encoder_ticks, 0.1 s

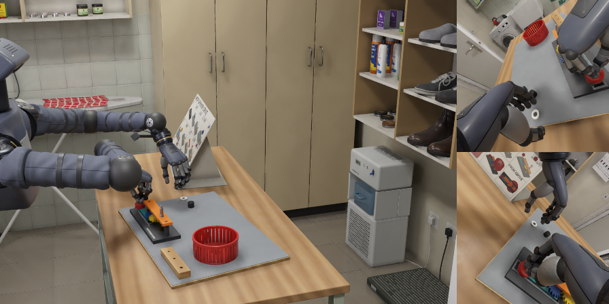R joints 85 12 -97 114 44 -81 88, 438 82 65, 1 1 -100, 94 34 1, 0, tips 15 42 123, 24 49 125, 6 48 124, -10 43 56, -22 42 51. L joints 65 50 -65 97 87 -62 -19, 555 172 78, 0 0 -100, -51 86 0, 45, tips 15 -17 124, 21 -77 126, 4 -77 125, -12 -78 122, -27 -80 109. Torso joints 682. Base. Camera 399 -1708 828, 18 93 -32, 98 -19 -1
3015,2182,939,3347,2553,1124,3049,0,15,42,123,24,49,125,6,48,124,-10,43,56,-22,42,51,2791,2617,1311,3157,3033,1341,1835,45,15,-17,124,21,-77,126,4,-77,125,-12,-78,122,-27,-80,109,682,0,0,2048

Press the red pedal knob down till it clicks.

3024,2183,951,3356,2571,1110,3044,0,17,55,119,22,44,123,6,44,121,-10,43,56,-22,42,51,2793,2619,1312,3161,3033,1339,1839,45,15,-16,124,21,-77,126,4,-77,125,-12,-78,122,-27,-80,109,682,0,0,2048
